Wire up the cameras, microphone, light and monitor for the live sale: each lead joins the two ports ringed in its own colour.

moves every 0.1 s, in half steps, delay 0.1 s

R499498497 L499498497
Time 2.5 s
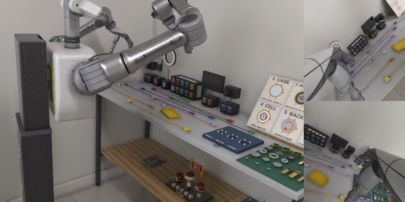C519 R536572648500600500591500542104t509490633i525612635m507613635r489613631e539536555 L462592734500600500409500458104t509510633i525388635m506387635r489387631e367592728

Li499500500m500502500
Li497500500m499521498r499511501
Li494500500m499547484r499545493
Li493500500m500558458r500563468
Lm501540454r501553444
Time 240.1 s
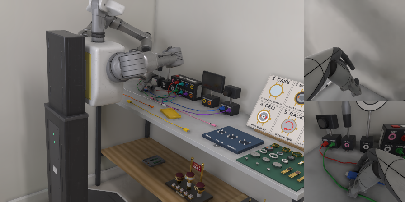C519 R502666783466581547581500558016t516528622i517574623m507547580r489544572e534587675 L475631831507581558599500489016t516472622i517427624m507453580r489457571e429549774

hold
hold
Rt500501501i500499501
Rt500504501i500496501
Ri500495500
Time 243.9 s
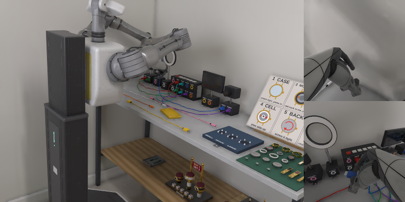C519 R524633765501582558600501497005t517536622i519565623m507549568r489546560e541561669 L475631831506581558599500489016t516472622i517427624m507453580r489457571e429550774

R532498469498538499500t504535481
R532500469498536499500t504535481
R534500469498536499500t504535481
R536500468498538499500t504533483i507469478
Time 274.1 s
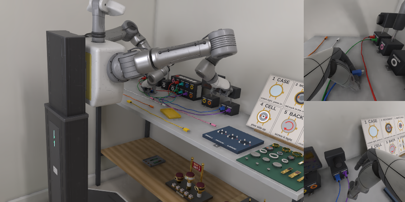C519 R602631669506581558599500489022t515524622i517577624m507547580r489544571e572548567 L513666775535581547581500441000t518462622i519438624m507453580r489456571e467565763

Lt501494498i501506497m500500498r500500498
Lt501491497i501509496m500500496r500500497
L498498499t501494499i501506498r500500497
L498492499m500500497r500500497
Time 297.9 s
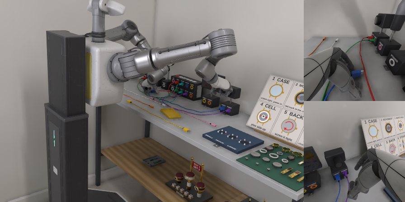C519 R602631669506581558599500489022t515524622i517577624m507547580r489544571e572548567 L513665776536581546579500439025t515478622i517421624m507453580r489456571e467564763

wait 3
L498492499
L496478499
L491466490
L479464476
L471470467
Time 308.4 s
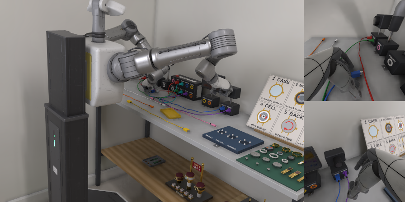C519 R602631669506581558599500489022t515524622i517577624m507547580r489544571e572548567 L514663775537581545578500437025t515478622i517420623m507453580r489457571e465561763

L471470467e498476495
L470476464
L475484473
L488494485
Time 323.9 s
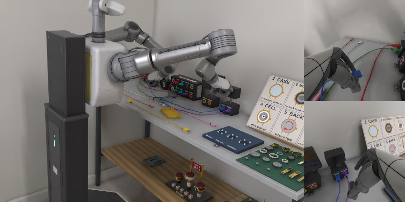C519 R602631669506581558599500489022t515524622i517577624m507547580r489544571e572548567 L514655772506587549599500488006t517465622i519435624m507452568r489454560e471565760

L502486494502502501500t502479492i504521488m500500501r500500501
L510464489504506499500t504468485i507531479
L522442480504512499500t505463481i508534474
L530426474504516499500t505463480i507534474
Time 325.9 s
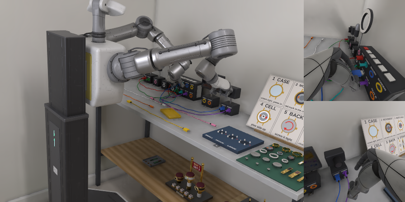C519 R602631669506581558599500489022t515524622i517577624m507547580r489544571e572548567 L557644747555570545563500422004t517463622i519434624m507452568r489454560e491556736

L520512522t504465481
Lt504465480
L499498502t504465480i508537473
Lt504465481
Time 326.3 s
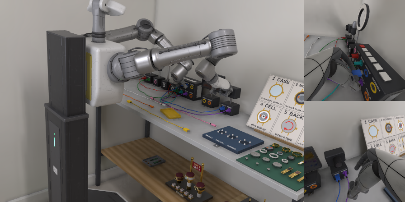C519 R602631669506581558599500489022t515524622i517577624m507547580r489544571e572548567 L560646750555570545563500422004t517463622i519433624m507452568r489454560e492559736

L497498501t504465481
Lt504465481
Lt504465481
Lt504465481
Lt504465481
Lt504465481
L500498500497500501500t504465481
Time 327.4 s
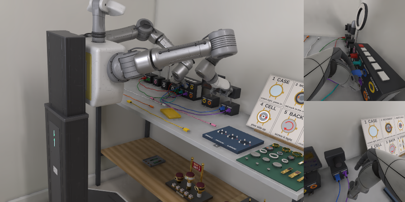C519 R602631669506581558599500489022t515524622i517577624m507547580r489544571e572548567 L562646750554572543563499423004t517463622i519433624m507452568r489454560e492559737

L504498506t504466481
L502500507t504466481
L497502508t504465481
L494502511t504465481
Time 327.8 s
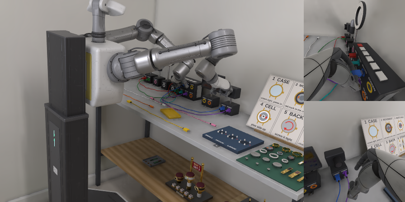C519 R602631669506581558599500489022t515524622i517577624m507547580r489544571e572548567 L563646751554573543563499422004t517463622i519433624m507452568r489454560e491559737

L494506511t504465481i508537474
L497504508t504465481
L502500507500500500500t504465481
L506498506t504465481
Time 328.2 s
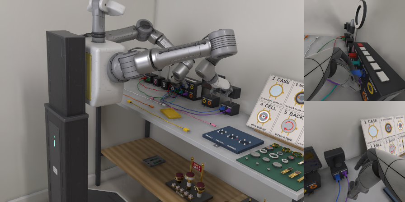C519 R602631669506581558599500489022t515524622i517577624m507547580r489544571e572548567 L562647752554573543563499422004t517463622i519434624m507452568r489454560e491560737

L508500507t504465481
L506500506t504465481
L506500506500500500500t504465481
Lt504465481
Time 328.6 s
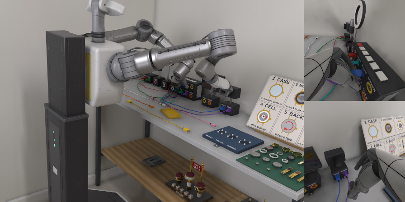C519 R602631669506581558599500489022t515524622i517577624m507547580r489544571e572548567 L563647752554573543563499422004t518463622i518433624m507452568r489454560e492560737

Lt504466481
L504498508t504466481
L504496508t504466481
L504494506t504466481
L508494509t504466481
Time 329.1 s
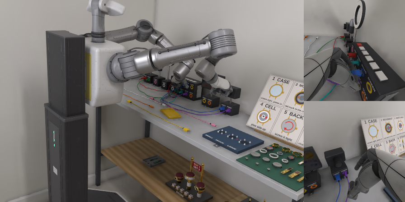C519 R602631669506581558599500489022t515524622i517577624m507547580r489544571e572548567 L563647752554573542563499422004t518463622i518433624m507452568r489454560e492560737

L509496510t504466481
L513498513t504466481
L514500515t504466481
Lt504465481i508537475
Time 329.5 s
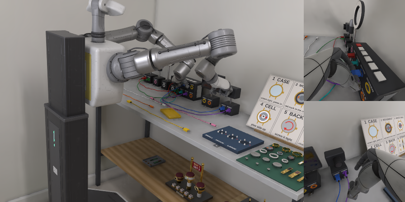C519 R602631669506581558599500489022t515524622i517577624m507547580r489544571e572548567 L565646753554573543563499422004t518462622i518433623m507452568r489454560e492561737

Lt504466481
Lt504466481
Lt504466481
Lt504466481
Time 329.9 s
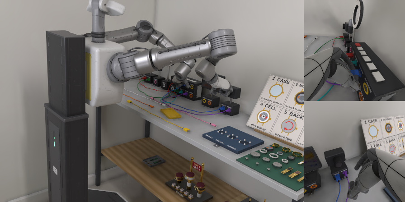C519 R602631669506581558599500489022t515524622i517577624m507547580r489544571e572548567 L565647753554573543563499422004t518462622i519433623m507452568r489454560e492561737

L502498505t504466481
L499496502t504466481
L497496501t504466481
L496496499t504466481
L496496499t504466481
Lt504466481
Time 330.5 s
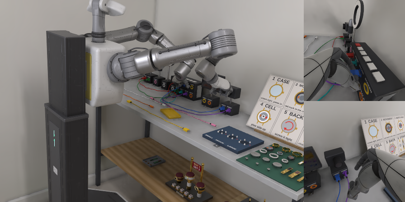C519 R602631669506581558599500489022t515524622i517577624m507547580r489544571e572548567 L565646753554573542563499422004t518462622i519433623m507452568r489454560e492560737

Lt504466481
Lt504466481
Lt504466481
Lt504466481
Lt504466481
Lt504466481
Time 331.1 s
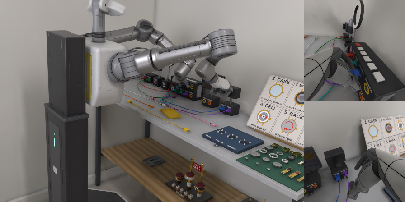C519 R602631669506581558599500489022t515524622i517577624m507547580r489544571e572548567 L564646753554573542563499422004t518462622i519433623m507452568r489454560e492560737

Lt504466481
Lt504466481i508536476
Lt503471486i506532481m500499499r500499499
Lt502476489i505528485m500499498
Lt502481492i504523489m500499498r500499498
Lt501487495i503518493m500499498
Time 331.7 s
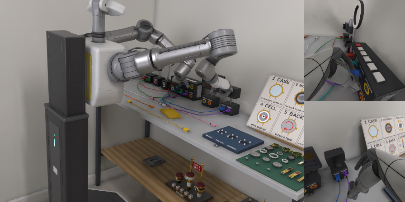C519 R602631669506581558599500489022t515524622i517577624m507547580r489544571e572548567 L564646753554573543563499422005t517463622i519433624m507451566r489453559e492560737

L498498499t501492497i501512496m500500499
L497498497t500495498i500510497m500500501r500500501
L495498496t500495499i500509497m500501502
Lt500496498i501508497m500501503r500501502
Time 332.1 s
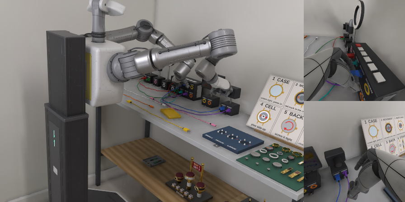C519 R602631669506581558599500489022t515524622i517577624m507547580r489544571e572548567 L564646753554573543563499422006t517465623i518433625m507451567r489453559e492560737

L495498496t500496498i501507497m500501503r500501502
Li501507498m500501503r500502503
Lt500496499i501506498m500501503r500501503
Lm500501503r500501503
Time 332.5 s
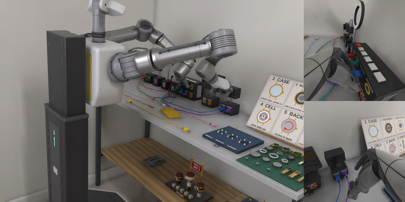C519 R602631669506581558599500489022t515524622i517577624m507547580r489544571e572548567 L564646753554573543563499422006t517465623i518433625m507453572r489455564e492560737

Lt500495499i501507497m500500503r500501503
Lt501484494i503518491m500500503
Lt503472487i506528482m500500501
L498500499t505463479i509536473m500500498r500499498
L501502503t505464480m500500497r500499497
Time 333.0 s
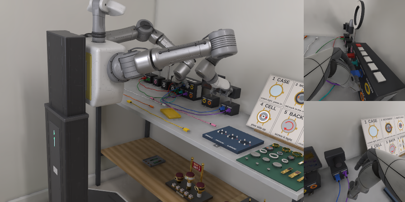C519 R602631669506581558599500489022t515524622i517577624m507547580r489544571e572548567 L564646753554573543563499422004t517464622i518434624m507453573r489455565e492560737

L504502506t505464480m500500497
L506502508t504465481i508536475m500499497r500499497
L505502510t504465481
Lt504465481m500499498
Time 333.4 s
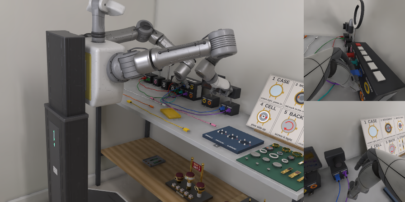C519 R602631669506581558599500489022t515524622i517577624m507547580r489544571e572548567 L564647753554573543563499422004t518463622i518433623m507452569r489454561e492561737

Lt504465481
Lt504465481
Lt504465481
L507500511t504465481
L510500514t504465481
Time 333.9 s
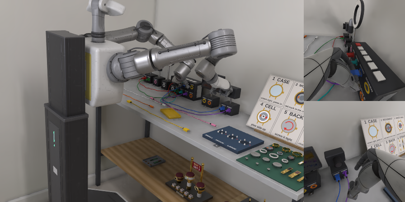C519 R602631669506581558599500489022t515524622i517577624m507547580r489544571e572548567 L565647753554573543563499422004t518463622i519433623m507451568r489454561e492561737

L512498515t504465481
Lt504465481
Lt504465482
Lt504465481
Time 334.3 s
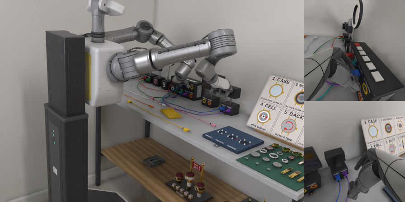C519 R602631669506581558599500489022t515524622i517577624m507547580r489544571e572548567 L566647754554573542563499422004t518463621i518433623m507451568r489454561e492561737

Lt504465482i508535477
L502500507t503472487i506531482m500501502r500500501
L501500504t501489496i503515494m500501507r500501505
L501500503t499504500i500499500m500501508r500502508
L501500503t499507501i499495501m500500507r500500507
Lt499507501i498494500m500500506r500501506
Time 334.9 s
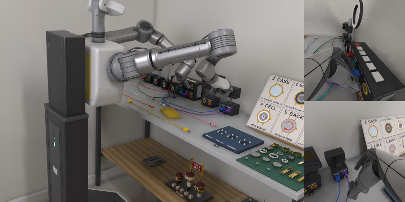C519 R602631669506581558599500489022t515524622i517577624m507547580r489544571e572548567 L566647754554573543563499422006t517465621i519432623m507453575r489455567e492561737

Li499495500r500501504
L487498494496500507500t500501500i499496500r500502503
L475498487489502515500m500500502r500501502
L468498483485502518500
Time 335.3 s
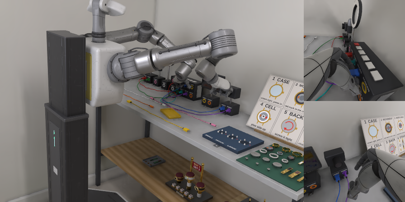C519 R602631669506581558599500489022t515524622i517577624m507547580r489544571e572548567 L565647753551576541563500422014t516471622i518428623m507453580r489457572e491560738

L468496481485502518500i499497501r500500499
L478496484489502513500i500500501r500500499
Li500502500
hold
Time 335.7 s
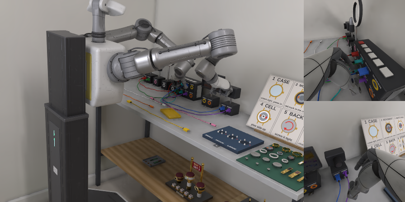C519 R602631669506581558599500489022t515524622i517577624m507547580r489544571e572548567 L559647749543584533562500421014t516470622i517426624m507453581r489457571e490559740

hold
Lt500499500i500501500
Lt501496500i501504500
Lt501495500i501505500
Lt501495500i501505500
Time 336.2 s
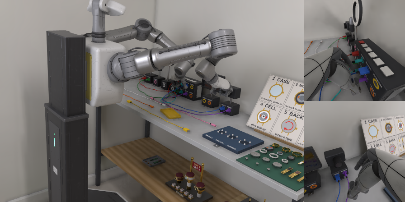C519 R602631669506581558599500489022t515524622i517577624m507547580r489544571e572548567 L560647749543584533562500421010t517468622i518430624m507453581r489457571e490559739

Lt501495500i500505500
Lt501495500i500505500
Lt501495500i501505500
Lt501495500i501505500
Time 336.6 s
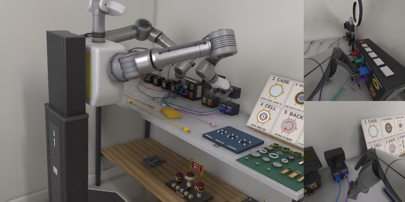C519 R602631669506581558599500489022t515524622i517577624m507547580r489544571e572548567 L560647749543584533562500421001t518462622i519436624m507453581r489457571e490559739

Lt501495500i501505500
Lt501495500i500505500
Lt501496500i500503499
Lt501495500i500501499
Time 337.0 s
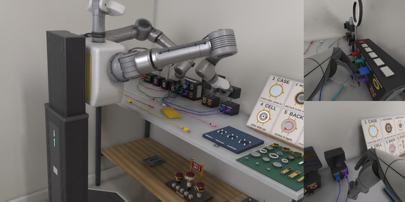C519 R602631669506581558599500489022t515524622i517577624m507547580r489544571e572548567 L559647749543584533562500421000t518457623i519439625m507453581r489457571e489559740

Lt501494500
L499496502t501494499
L502490505t501494497i501508496m500500499r500500499
L507492511m500500497r500499498
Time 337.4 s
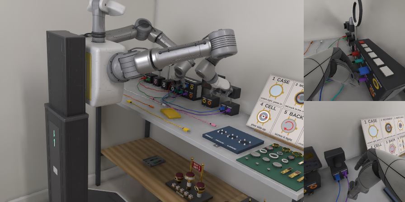C519 R602631669506581558599500489022t515524622i517577624m507547580r489544571e572548567 L560646749543584533561500421000t519454623i519438625m507453581r489457571e490559739

L512494515r500499497
L517496518m500500497
L519500519r500500498
L517500518t501493498i501507497m500500498
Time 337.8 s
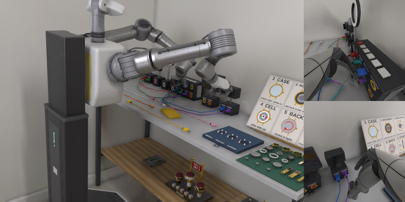C519 R601630669506581558599500489022t515524622i517577624m507547580r489544571e572548567 L561646750542584533562500421000t519456622i519440624m507453577r489456568e490559739

Lt501492498i501508497r500500499
Lt501491498i502509497m500500498r500500499
Lt501490497i502509496r500500498
Lt501490497i502510496m500500498
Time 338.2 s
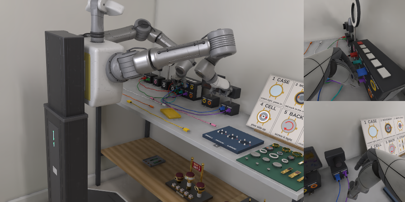C519 R601630669506581558599500489022t515524622i517577624m507547580r489544571e572549568 L561646750542584533561500421000t519456622i519440624m507453575r489456566e490560739

L509500511t500495498i501505497m499500500r500499500
L499498504500500500500t498508500i499494499m499500502r500500503
L497498501t497518500i498484500m500502504r500501505
R498496499 L496496499t497521501i498483501m500501504
R498484489501506498500 L488480492t497519501i498484501m500500502r500500503
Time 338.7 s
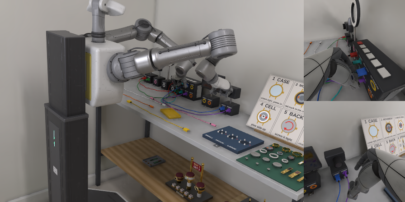C519 R602631669506581558599501489022t515524622i517577624m507547580r489544571e572548567 L561646750542585533561500421008t517466622i518430623m507454577r489457570e490559739

R501472479501516498500 L476460483t499507500i499495500m500499502r500500501
R508462471501524498500 L472446469500506500500t500501500
R515460467500532500500e492482499 L479442457500512500500i500502500e488450492
R522458465498536499500e494480504 L495454441500522500500
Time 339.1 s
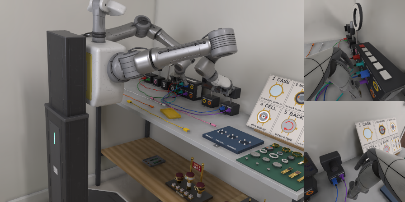C519 R604625664514581557597500476022t515524622i517577624m507547580r489544571e570546565 L557638746543584532559500419024t515477622i517421624m507453580r489457571e487550739

R527456465498536499500e494482504 L513470431500532500500t500499500
R527456465500536500500e494484504 L521482425501536498500
R525456464500536500500 L524486424501538498500
R522454465498536499500 L522492423501538498500
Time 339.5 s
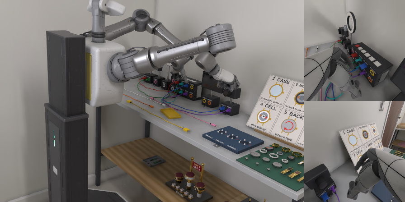C519 R610617656528581551588500452022t515524622i517577624m507547580r489544571e568542564 L561632730550584522539500408022t515476622i517422624m507453580r489457571e488544734

R522454465498538499500 L521496425501538498500
R524456466498536499500 L523500426498538499500
R524458468500534500500 L524504424498540499500
R519464475500530500500 L524504424499540497500
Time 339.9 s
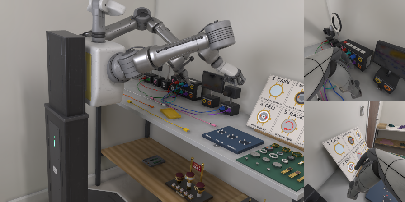C519 R616608648540581542572500431022t515524622i517577624m507547580r489544571e567539565 L566632714554584507512500401022t515476622i517422624m507453580r489457571e490543730

R513472479500524500500 L522504423499538497500
R506484489498514499500 L521504425501538498500
R501492496 L523504426501538498500
L524504424499538497500
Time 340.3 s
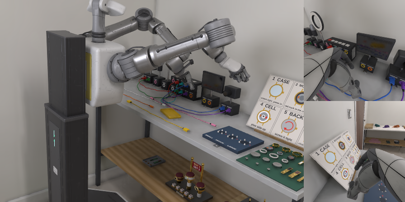C519 R619603644546582536562500421022t515524622i517577624m507547580r489544571e567538566 L572634695555583490481501402022t515476622i517422624m507453580r489457571e493543725

L524504424499538497500
L523504426499540497500e513508481
L525504426499540497500
L525508426498538499500
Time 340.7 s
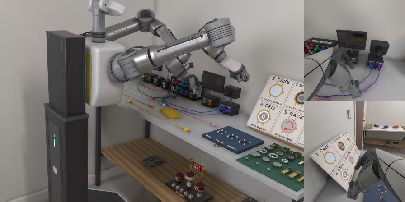C519 R620603644546582535562500421022t515524622i517577624m507547580r489544571e567538566 L577635680551583476457501410022t515476622i517422624m507453580r489457571e495544721

L525518426498538499500
L524532430497536497500
L523550434497534497500
L520564441498530499500
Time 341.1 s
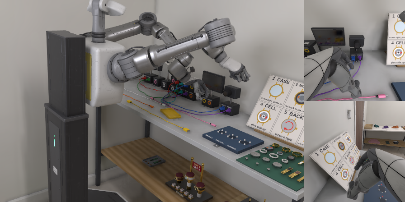C519 R620603644546582535562500421022t515524622i517577624m507547580r489544571e567538566 L582640663543582463435500424022t515476622i517422624m507453580r489457571e500552717

L517570449498526499500
L512564458499522497500e522558478
L509552467499516497500e517550480
L505532480498510499500e510534489
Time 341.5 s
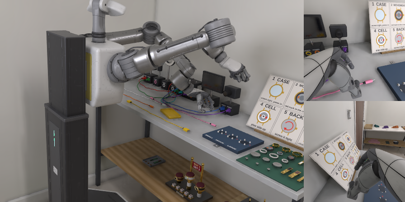C519 R620603644546582536562500421022t515524622i517577624m507547580r489544571e567538567 L586654652536582455422500438022t515476622i517422624m507453580r489457571e504563712

Le504514493
hold
hold
hold
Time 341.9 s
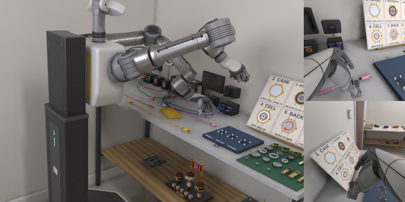C519 R619603644546582536562500421022t515524622i517577624m507547580r489544571e567538567 L586657651534582453420500440022t515476622i517422624m507453580r489457571e505564712

hold
L504504493501498498500t500497500i500503500
L510508484501496498500t501495500i501505500
L511512480500496500500t501495500i501505500
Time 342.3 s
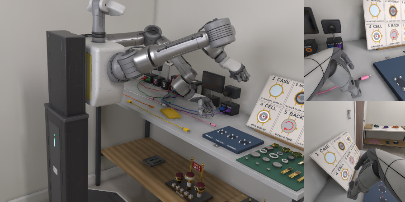C519 R620603645546582535562500421022t515524622i517577624m507547580r489544571e567538567 L588658649535581454421500439019t516474622i517425624m507453580r489457571e505566710

L513510481500496500500t501495500i501505500
L512510483t500498500i500502500
L510510482501496498500t501492498i501508497m500500498r500500498
L510514484t500498500i500502500m500500501r500500501e508534484
